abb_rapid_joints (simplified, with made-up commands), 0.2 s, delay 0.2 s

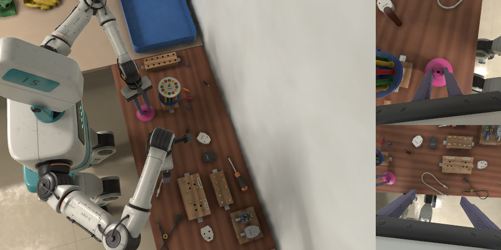R joints 119 45 -92 104 -65 103 -119, 410 -200 311, 0 0 -100, 0 -100 0, 128. L joints 94 55 -119 126 -108 47 9, 378 136 30, 15 -34 -93, -92 -40 0, 31. Torso joints 290. Base. Camera 366 -513 1514, 12 34 -93, 98 -19 6
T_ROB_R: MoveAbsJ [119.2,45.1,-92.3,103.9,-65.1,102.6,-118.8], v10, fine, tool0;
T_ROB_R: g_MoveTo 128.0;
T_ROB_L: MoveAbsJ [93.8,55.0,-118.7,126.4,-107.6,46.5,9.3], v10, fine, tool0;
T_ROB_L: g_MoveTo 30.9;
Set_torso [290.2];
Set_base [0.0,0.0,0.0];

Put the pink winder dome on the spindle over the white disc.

T_ROB_L: MoveAbsJ [103.5,57.6,-114.7,130.6,-96.4,53.5,8.6], v300, fine, tool0;
T_ROB_L: g_MoveTo 21.4;
Set_base [0.0,0.1,0.0];
